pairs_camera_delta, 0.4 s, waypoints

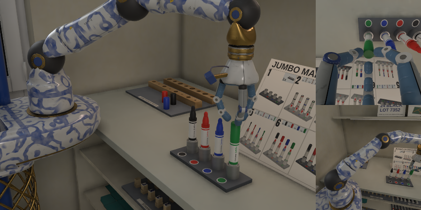R 194 30 920, 1 94 34, -4 -34 94, 24, tips 0 -19 146, 18 10 146, -18 11 146. Base. Camera 522, -1 -94 -34

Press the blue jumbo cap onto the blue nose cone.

position x=-21 y=-51 z=+57 rotation rx=+0.0 ry=-0.1 rz=+0.0 grip=+18 thumb thumb_x=+0 thumb_y=-10 thumb_z=+0 index index_x=+7 index_y=+5 index_z=+0 middle middle_x=-7 middle_y=+4 middle_z=+0 | base forward=+0 left=+0 turn_left=+0.0
